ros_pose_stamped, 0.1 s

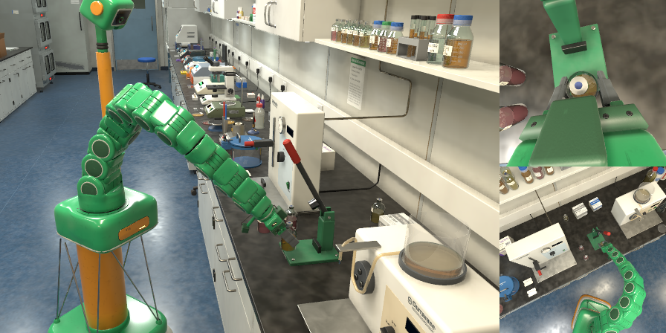R 763 181 74, 48 47 -74, 70 -71 1, 54. Camera 1360 -994 810, -51 79 -35, 84 55 2
pose: {position: {x: 0.7628, y: 0.1812, z: 0.0736}, orientation: {x: -0.863, y: -0.355, z: -0.334, w: 0.133}}
gripper: {position: 0.0536}

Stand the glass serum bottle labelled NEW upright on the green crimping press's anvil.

pose: {position: {x: 0.7569, y: 0.1896, z: 0.0703}, orientation: {x: -0.861, y: -0.359, z: -0.334, w: 0.136}}
gripper: {position: 0.0437}
